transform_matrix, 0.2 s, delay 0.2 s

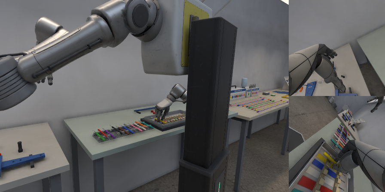R 302 -283 888, 24 -3 -97, 29 96 4, 0, tips 17 40 134, 17 62 136, 7 48 73, -11 45 65. L 500 336 1175, 0 0 -100, -100 0 0, 104, tips 9 10 133, 25 -112 135, 6 -113 135, -11 -113 131. Base. Camera -341 658 1261, 63 -75 -18, -77 -64 2
right matrix: -0.925 0.292 0.245 0.302 0.293 0.956 -0.032 -0.283 -0.243 0.042 -0.969 0.888; gripper: 0.000; thumb: 0.017 0.040 0.134; index: 0.017 0.062 0.136; middle: 0.007 0.048 0.073; ring: -0.011 0.045 0.065
left matrix: 0.000 -1.000 -0.002 0.500 -1.000 0.000 -0.001 0.336 0.001 0.002 -1.000 1.175; gripper: 0.104; thumb: 0.009 0.010 0.133; index: 0.025 -0.112 0.135; middle: 0.006 -0.113 0.135; ring: -0.011 -0.113 0.131
base: 0.000 0.000 0.000

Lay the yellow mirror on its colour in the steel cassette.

right matrix: -0.925 0.292 0.245 0.303 0.293 0.956 -0.032 -0.282 -0.243 0.042 -0.969 0.887; thumb: 0.018 0.044 0.133; index: 0.018 0.056 0.134
left matrix: 0.000 -1.000 -0.001 0.501 -1.000 0.000 -0.001 0.336 0.001 0.001 -1.000 1.174
